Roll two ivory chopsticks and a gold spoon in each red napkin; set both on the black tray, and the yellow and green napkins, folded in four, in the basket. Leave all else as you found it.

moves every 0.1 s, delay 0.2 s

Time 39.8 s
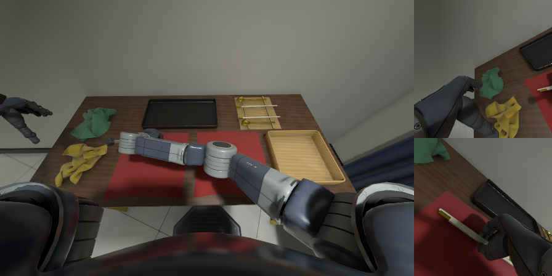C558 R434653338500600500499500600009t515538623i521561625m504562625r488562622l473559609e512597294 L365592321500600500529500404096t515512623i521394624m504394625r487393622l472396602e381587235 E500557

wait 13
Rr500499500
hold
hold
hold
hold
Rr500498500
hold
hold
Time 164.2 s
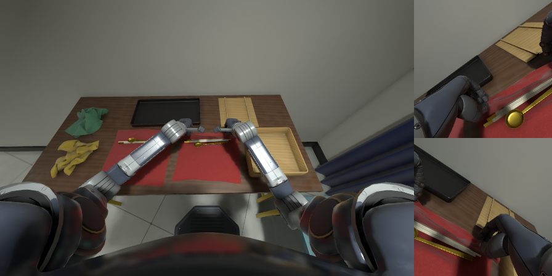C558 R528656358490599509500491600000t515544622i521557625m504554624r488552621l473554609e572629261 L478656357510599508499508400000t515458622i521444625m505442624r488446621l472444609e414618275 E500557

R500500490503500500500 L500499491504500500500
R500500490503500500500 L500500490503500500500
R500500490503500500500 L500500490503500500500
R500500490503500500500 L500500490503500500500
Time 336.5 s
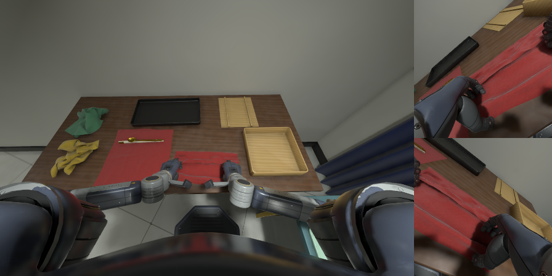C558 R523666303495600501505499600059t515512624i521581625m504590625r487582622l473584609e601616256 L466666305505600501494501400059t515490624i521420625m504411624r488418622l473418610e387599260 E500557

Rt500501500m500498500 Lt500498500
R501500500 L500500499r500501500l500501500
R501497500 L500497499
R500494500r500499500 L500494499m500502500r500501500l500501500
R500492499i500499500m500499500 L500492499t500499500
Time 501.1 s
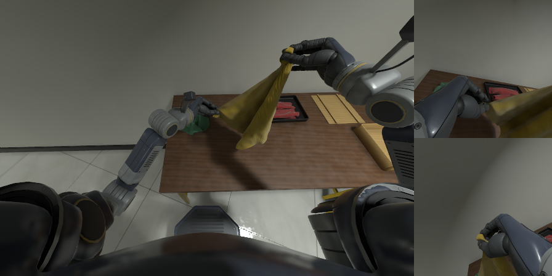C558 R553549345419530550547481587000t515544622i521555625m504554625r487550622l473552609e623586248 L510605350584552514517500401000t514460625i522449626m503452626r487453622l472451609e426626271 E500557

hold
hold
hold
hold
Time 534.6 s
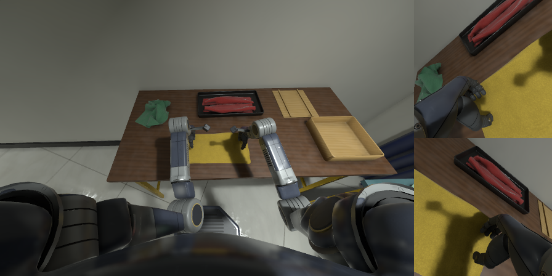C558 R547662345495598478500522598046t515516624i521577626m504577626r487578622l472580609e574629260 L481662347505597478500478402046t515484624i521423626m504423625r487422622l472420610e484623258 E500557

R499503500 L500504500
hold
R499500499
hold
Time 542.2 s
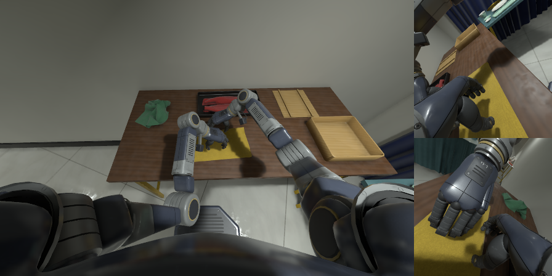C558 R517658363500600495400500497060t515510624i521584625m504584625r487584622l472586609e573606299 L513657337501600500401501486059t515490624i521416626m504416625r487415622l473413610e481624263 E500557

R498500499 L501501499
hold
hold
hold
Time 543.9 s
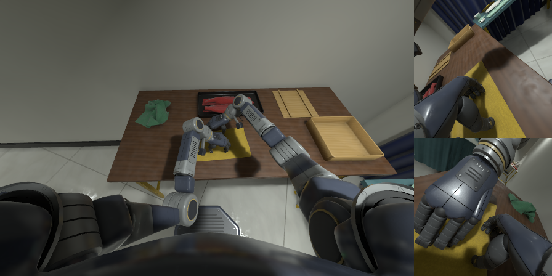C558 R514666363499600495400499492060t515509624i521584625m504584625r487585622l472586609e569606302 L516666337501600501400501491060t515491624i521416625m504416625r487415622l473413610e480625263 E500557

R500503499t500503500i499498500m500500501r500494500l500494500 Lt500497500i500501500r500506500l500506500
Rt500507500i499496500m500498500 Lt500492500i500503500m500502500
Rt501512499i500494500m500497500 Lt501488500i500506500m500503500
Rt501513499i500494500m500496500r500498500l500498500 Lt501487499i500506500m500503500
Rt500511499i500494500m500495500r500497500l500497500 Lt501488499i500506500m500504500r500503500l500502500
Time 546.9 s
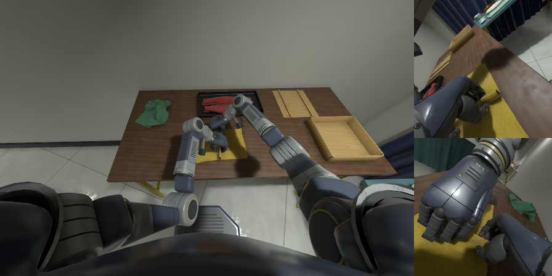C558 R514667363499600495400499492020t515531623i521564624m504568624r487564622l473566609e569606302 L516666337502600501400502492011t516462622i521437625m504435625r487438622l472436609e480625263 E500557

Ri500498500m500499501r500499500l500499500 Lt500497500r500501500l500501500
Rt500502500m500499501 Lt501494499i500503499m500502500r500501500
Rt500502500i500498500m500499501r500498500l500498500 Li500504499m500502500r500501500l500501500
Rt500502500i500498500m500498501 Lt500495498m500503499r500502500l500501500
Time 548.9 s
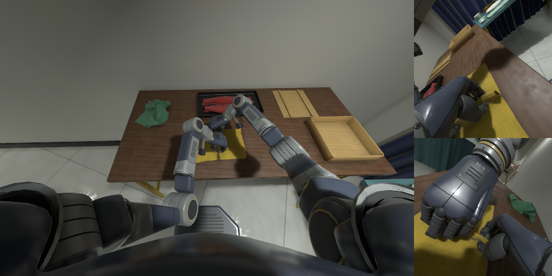C558 R514667363499600495400499492005t516541622i521558624m504563624r487558622l473559609e569606302 L516666337502600501400502491002t516458622i521442624m504440625r487443622l473441609e480625263 E500557

R500498499 L499498499
R500496499 L499496498
R500494498t500503499i500496499r500499500 L499495498
R499494498t500503499 L499495499
R499494499l499499500 L500493499
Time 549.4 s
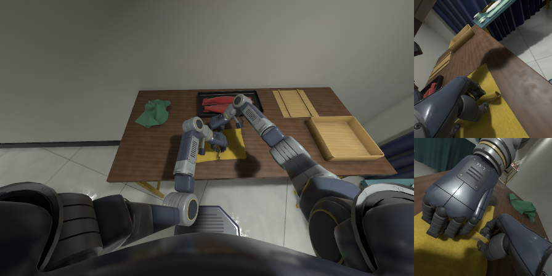C558 R514666363500600495400499492003t516542622i521557624m504562624r487557622l473559609e569606301 L516666336501600500400501492001t515458622i521442624m504440624r487444622l473441609e480624263 E500557

R500492499t500503499 L500491499
R500489499m500499500l500499500 L500490499e506496503
R500487499 L499488499
R499485499 L500485499
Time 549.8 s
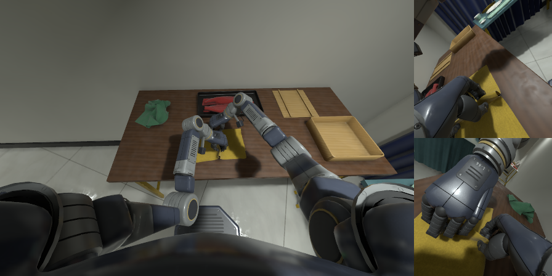C558 R514663363500600495400499492003t516542622i521556624m504562624r487557622l472559609e570606301 L516663336501600500400501492001t515458622i521442624m504440624r487444622l473441609e480624263 E500557

R499485498 L499485499
R499485498 L499486499
R500486499 L499486499
R500489499 L500489499
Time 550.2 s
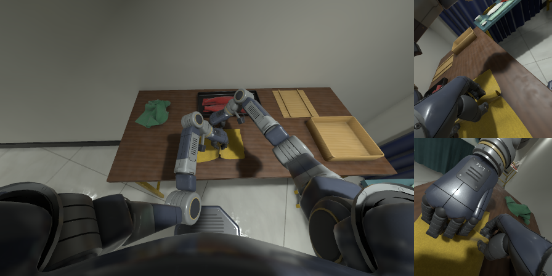C558 R514657363500600495400499492002t516542622i521556624m504561624r487557622l473558609e571605302 L516657336501600500400501492001t515458622i521442624m504440624r487444622l473441609e482623264 E500557

R499492499 L500492499
R499495499 L499495499
hold
hold
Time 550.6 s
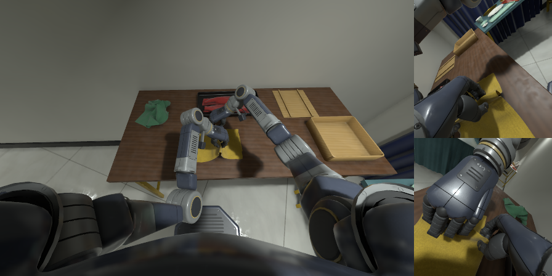C558 R514653363500600495400499492002t516542622i521556624m504561624r487557622l473558609e572604302 L516653336501600500400501492001t515458622i521442624m504440624r487444622l473441609e483622265 E500557

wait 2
R499497499 L500498499
R499495499 L500495499
R499491499 L499491499
R500487499 L499487499
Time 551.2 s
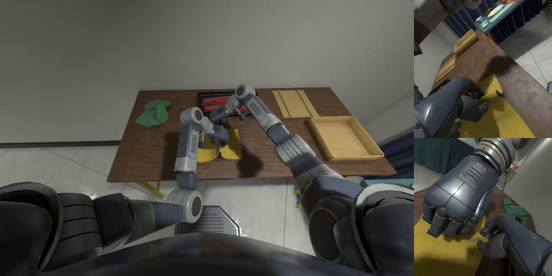C558 R514652363500600495400499492002t516542622i521556624m504561624r487557622l473558609e572604302 L516652336501600500400501492001t515458622i521442624m504440624r487444622l473441609e483622265 E500557

R500483499 L499483499
R499480499 L500480499
R499477498e505491506 L499477499e510492508
R500475498 L499475499
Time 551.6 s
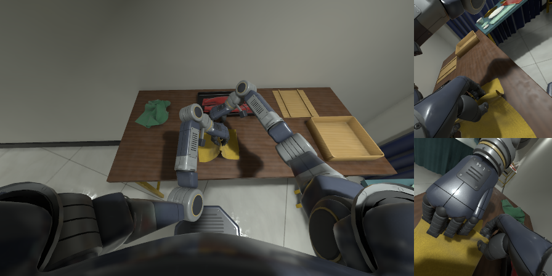C558 R514648363500600495400499492002t516542622i521556624m504561624r487557622l473558609e573602303 L516648336501600500400501492001t515458622i521442624m504440624r487444622l473441609e484621266 E500557

R500473499 L500474498
R499472499 L499472499
R499471499 L499471499
R499471499 L499471499
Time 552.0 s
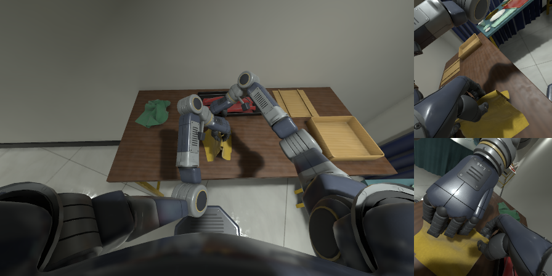C558 R514636363500600495400499492002t516542622i521556624m504561624r487557622l473558609e575599305 L516636336501600501400501491001t515458622i521442624m504440624r487444622l473441609e488618269 E500557

R499471499 L499472499
R499473498 L499473499
R499478498 L500477499e509487509
R499483499 L499481500e500493511
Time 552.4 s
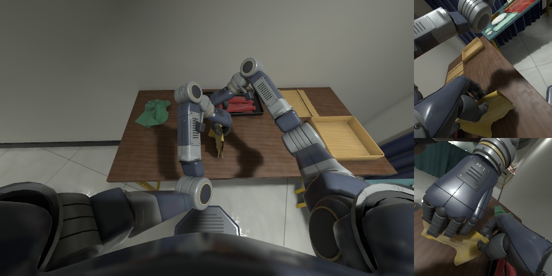C558 R514624363500600495400499492002t516542622i521556624m504561624r487557622l473558609e576594307 L516624336501600501400501491001t515458622i521442624m504440624r487444622l473441609e491613274 E500557

R499485499 L499483501501500500500e474507520
R499485499 L499486499500500500500e461513524
R498482499 L499486497e467507522
R499481499 L499483497e475500521
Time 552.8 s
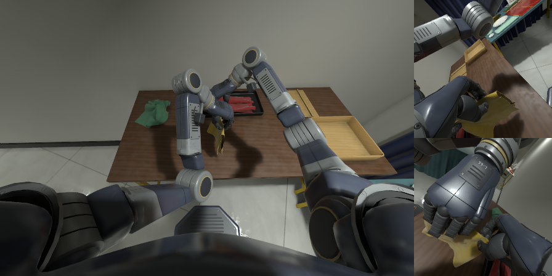C558 R514616363500600495400499492002t516542622i521556624m504561624r487557622l473558609e575591309 L516615337501600501400501491001t515458622i521442624m504440624r487444622l473441609e488612280 E500557

R500483498 L500483498e480497519
R500487498 L500487498e485496515
R500491499 L499492499499500500500e490497510
R499495499 L499495499e495498506
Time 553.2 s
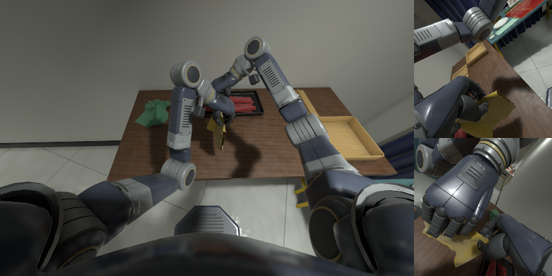C558 R514608363500600495400499492002t516542622i521556624m504561624r487557622l473558609e576587311 L516608336501600501400501492001t515458622i521442624m504440624r487444622l473441609e477613288 E500557

R499498499
hold
hold
hold
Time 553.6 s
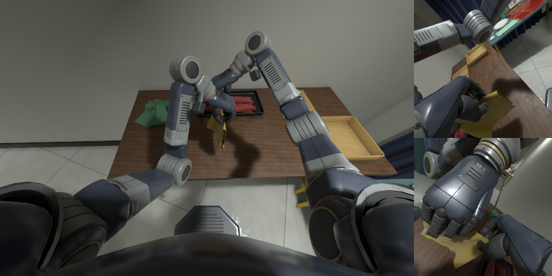C558 R514606363500600495400499492002t516542622i521556624m504561624r487557622l473558609e576586311 L516606336501600500400501492001t515458622i521442624m504440624r487444622l473441609e474612291 E500557

hold
hold
hold
hold
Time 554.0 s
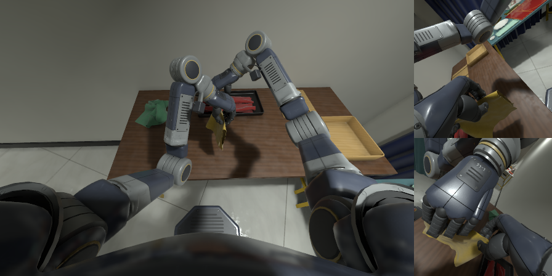C558 R514606363500600495400499492002t516542622i521556624m504561624r487557622l473558609e576586311 L516606336501600500400501492001t515458622i521442624m504440624r487444622l473441609e474612291 E500557

hold
hold
hold
hold
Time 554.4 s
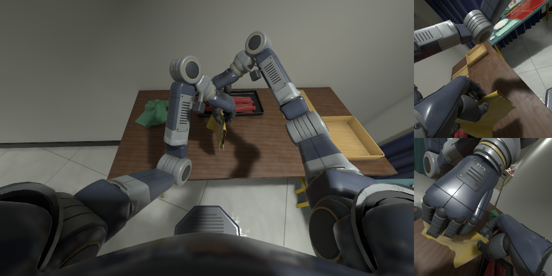C558 R514606363500600495400499492002t516542622i521556624m504561624r487557622l473558609e576586311 L516606336501600500400501492001t515458622i521442624m504440624r487444622l473441609e474612291 E500557

hold
B500499500
B501494500
B501486500
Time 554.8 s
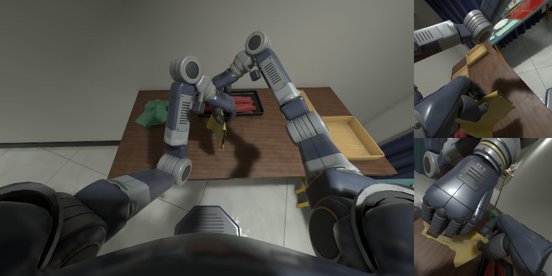C558 R514606363500600495400499492002t516542622i521556624m504561624r487557622l473558609e576586311 L516606336501600500400501492001t515458622i521442624m504440624r487444622l473441609e474612291 E500557

B502477500
B503469500
B503462500
B503456500
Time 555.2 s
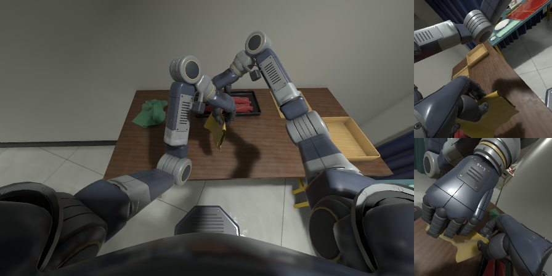C558 R514606363500600495400500492002t516542622i521556624m504561624r487557622l473558609e575586311 L516606336501600500400501492001t515458622i521442624m504440624r487444622l473441609e474612291 E500557

B504451500
B505446500
B505442501
B505438501
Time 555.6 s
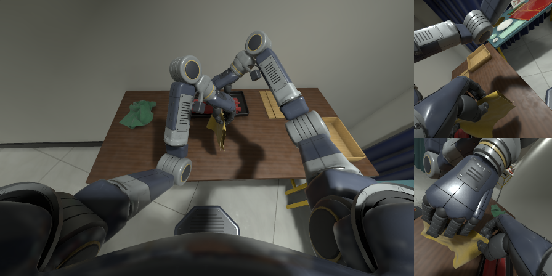C558 R514606363500600495400499492002t516542622i521556624m504561624r487557622l473558609e573586311 L516606336501600500400501492001t515458622i521442624m504440624r487444622l473441609e471612291 E500557

B506436500
B506435500
B506435500
B506436500
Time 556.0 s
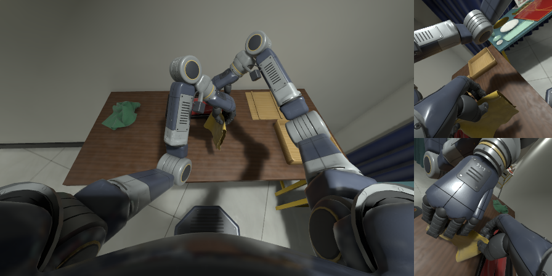C558 R514606363500600495400499492002t516542622i521556624m504561624r487557622l473558609e572586311 L516606336501600500400501492001t515458622i521442624m504440624r487444622l473441609e470612291 E500557

B505438500
B505440501
B505443501
B505448500
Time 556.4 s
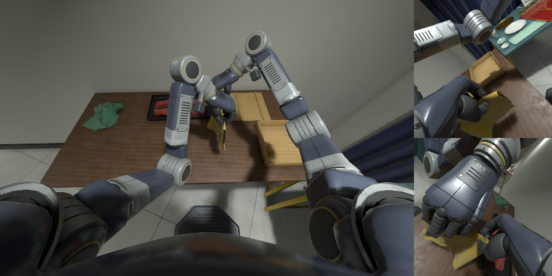C558 R514606363500600495400499492002t516542622i521556624m504561624r487557622l473558609e572586311 L516606336501600500400501492001t515458622i521442624m504440624r487444622l473441609e470612290 E500557

B504454500
B503460500
B503467500
B502474500
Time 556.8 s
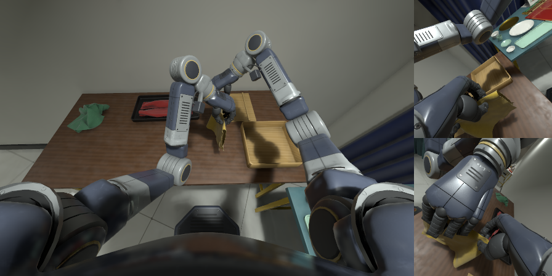C558 R513606363499600495400499492002t516542622i521556624m504561624r487557622l473558609e572586311 L515606336501600500400501492001t515458622i521442624m504440624r487444622l473441609e471612290 E500557

B501482500
B501490500
hold
hold
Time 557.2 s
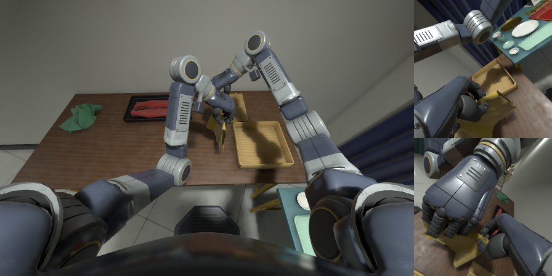C558 R513606363499600495400499492002t516542622i521556624m504561624r487557622l473558609e574586311 L515606336501600500400501492001t515458622i521442624m504440624r487444622l473441609e472612291 E500557

hold
hold
hold
hold
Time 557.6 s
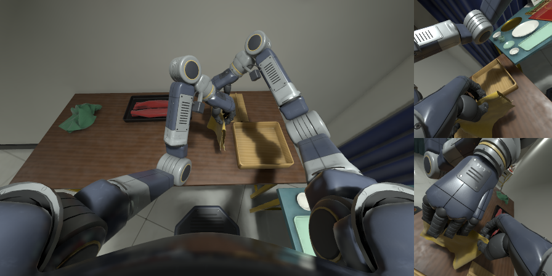C558 R514606363500600495400500492002t516542622i521556624m504561624r487557622l473558609e576586311 L516606336501600500400501491001t515458622i521442624m504440624r487444622l473441609e474612291 E500557

hold
hold
hold
hold
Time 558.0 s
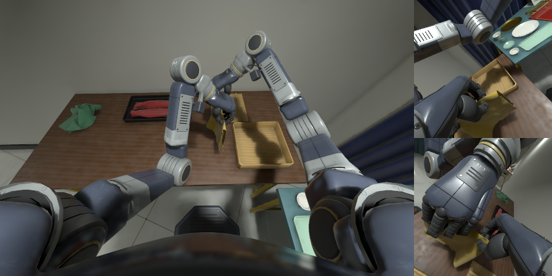C558 R514606363500600495400499492002t516542622i521556624m504561624r487557622l473558609e575586311 L516606336501600500400501492001t515458622i521442624m504440624r487444622l473441609e474612291 E500557

hold
hold
hold
hold
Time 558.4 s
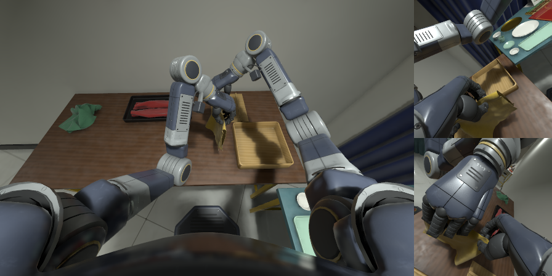C558 R514606363500600495400499492002t516542622i521556624m504561624r487557622l473558609e576586311 L516606336501600500400501492001t515458622i521442624m504440624r487444622l473441609e474612291 E500557

hold
hold
hold
hold
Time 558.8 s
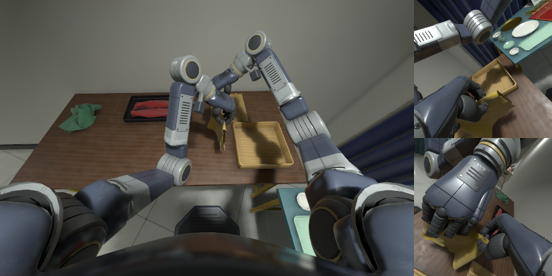C558 R514606363500600495400499492002t516542622i521556624m504561624r487557622l473558609e576586311 L516606336501600500400501492001t515458622i521442624m504440624r487444622l473441609e474612291 E500557

hold
hold
hold
hold
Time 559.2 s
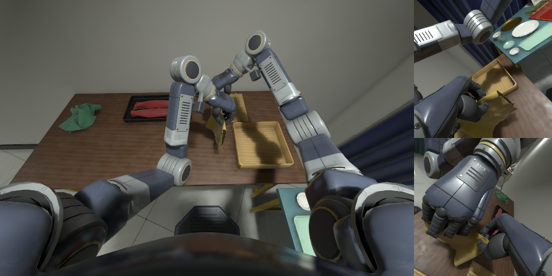C558 R514606363500600495400499492002t516542622i521556624m504561624r487557622l473558609e576586311 L516606336501600500400501492001t515458622i521442624m504440624r487444622l473441609e474612291 E500557

hold
hold
hold
hold
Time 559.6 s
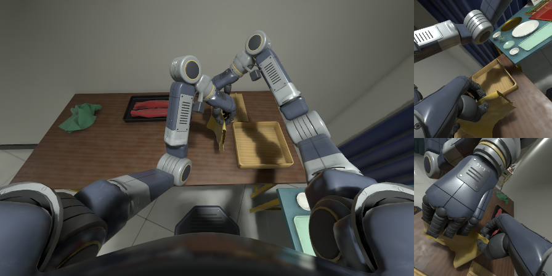C558 R514606363500600495400499492002t516542622i521556624m504561624r487557622l473558609e576586311 L516606336501600500400501492001t515458622i521442624m504440624r487444622l473441609e474612291 E500557

hold
hold
hold
hold
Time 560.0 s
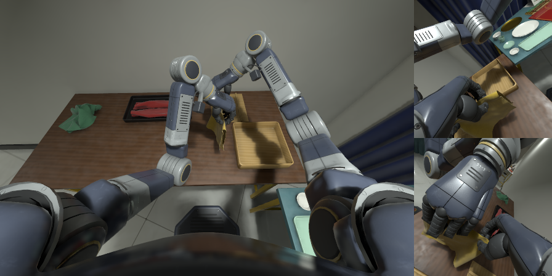C558 R514606363500600495400499492002t516542622i521556624m504561624r487557622l473558609e576586311 L516606336501600500400501492001t515458622i521442624m504440624r487444622l473441609e474612291 E500557

hold
hold
hold
hold
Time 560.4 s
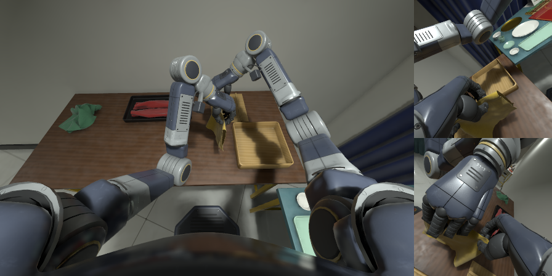C558 R514606363500600495400499492002t516542622i521556624m504561624r487557622l473558609e576586311 L516606336501600500400501492001t515458622i521442624m504440624r487444622l473441609e474612291 E500557

hold
hold
hold
hold
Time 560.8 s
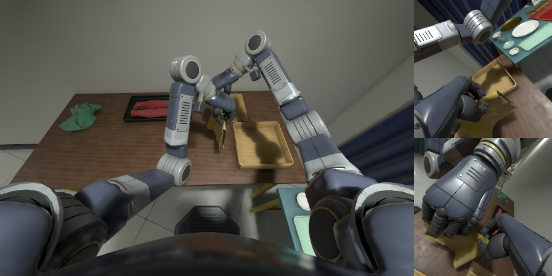C558 R514606363500600495400499492002t516542622i521556624m504561624r487557622l473558609e576586311 L516606336501600500400501492001t515458622i521442624m504440624r487444622l473441609e474612291 E500557

hold
hold
hold
R499499497 L499499497 B501500500
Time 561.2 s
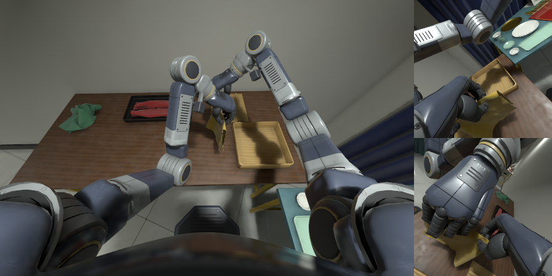C558 R514606363500600495400499492002t516542622i521556624m504561624r487557622l473558609e576586311 L516606336501600500400501492001t515458622i521442624m504440624r487444622l473441609e474612291 E500557

R498499496 L498499496e495501501 B503499500
R497500494 L497500494e491503502 B505498500
R496500493 L496500493e489504502 B506496500
R496500492 L496500492e489504501 B508496500
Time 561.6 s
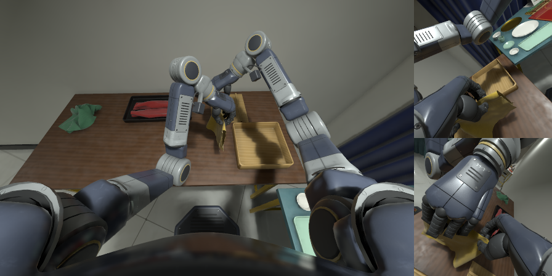C558 R514606362500600495400499492002t516542622i521556624m504561624r487557622l473558609e576586311 L516606336501600500400501492001t515458622i521442624m504440624r487444622l473441609e473613291 E500557

R496499489 L495499490e487504500 B510495500
R494500488 L494499488e486504500 B511495500
R493500487 L493500487e485505500 B512494500
R493499486 L493500486e485505500 B513494500
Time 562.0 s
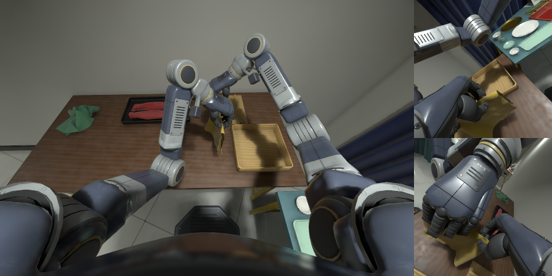C558 R512606359500600495400499492002t516542622i521556624m504561624r487557622l473558609e576588310 L514606332501600500400501492001t515458622i521442624m504440624r487444622l473441609e468614291 E500557

R493499485 L493499486e485504500 B513493500
R493500485 L493499485e485504499 B514493500
R493499485 L493500484e485504499 B514493500
R493499485 L493500485e485503499 B514493500
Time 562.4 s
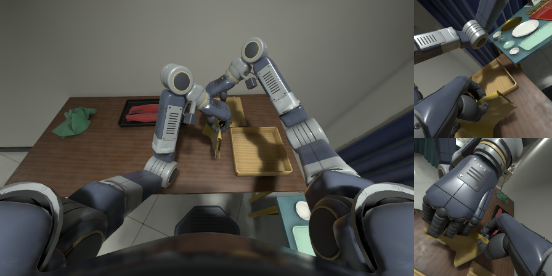C558 R509606352500600495400499492002t516542622i521556624m504561624r487557622l473558609e577591308 L511606326501600500400501492001t515458622i521442624m504440624r487444622l473441609e462617290 E500557

R493499486 L492499486e487503499 B514493500
R493499486 L493499486e488502498 B513494499
R493500487 L494500487e489502498 B512494499
R494500488 L494499488e490502499 B511494500
